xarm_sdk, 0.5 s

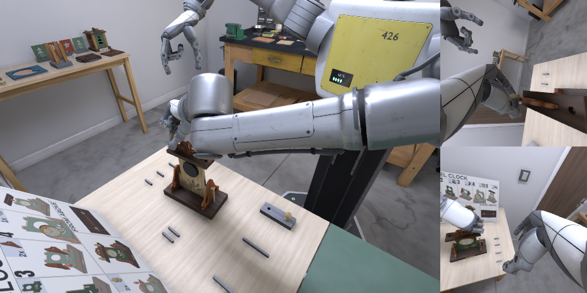R 504 -335 325, 9 31 -95, 94 -33 -2, 49, tips 11 6 134, 16 95 136, 7 47 80, -11 44 71. L 636 -208 196, 43 -33 -84, 45 88 -12, 2, tips 18 -38 121, 19 -63 123, 7 -49 68, -11 -47 60. Base. Camera 817 249 539, -47 -63 -61, -79 62 -2
right.set_servo_cartesian([503.7, -334.7, 325.5, -179.0, -18.6, 70.6])
right.set_gripper_position(398)
right.move_thumb(11.4, 6.5, 134.0)
right.move_index(15.6, 95.4, 135.6)
right.move_middle(6.9, 47.1, 80.0)
right.move_ring(-10.8, 43.6, 70.8)
left.set_servo_cartesian([636.0, -208.3, 195.6, -171.9, 32.3, 157.1])
left.set_gripper_position(14)
left.move_thumb(17.7, -38.0, 121.3)
left.move_index(18.8, -63.1, 123.1)
left.move_middle(7.2, -48.8, 67.5)
left.move_ring(-11.0, -46.8, 60.3)
base.move(0.0, 0.0, 0.0)

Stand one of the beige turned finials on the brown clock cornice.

right.set_servo_cartesian([503.6, -334.2, 325.7, -179.1, -18.6, 70.6])
right.set_gripper_position(396)
right.move_thumb(11.1, 6.5, 134.0)
right.move_middle(6.9, 47.1, 80.1)
right.move_ring(-10.8, 43.9, 70.6)
left.set_servo_cartesian([635.9, -208.1, 185.7, -172.1, 31.9, 157.0])
left.set_gripper_position(3)
left.move_thumb(18.7, -57.5, 113.4)
left.move_index(22.6, -44.8, 112.2)
left.move_middle(7.2, -48.0, 68.1)
left.move_ring(-11.0, -46.2, 60.4)
base.move(0.1, 0.1, 0.0)
